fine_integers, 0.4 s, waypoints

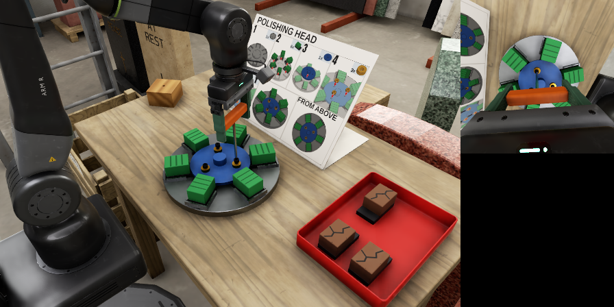R 461 -100 164, -1 -2 -100, -94 -35 1, 95. Base. Camera 67 -642 631, 44 63 -64, 79 -61 -6
46130,-9985,16398,25647,-17805,46,9543,0,0,0

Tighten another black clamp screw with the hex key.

46149,-10019,15403,28245,-13335,88,8549,-10,25,3
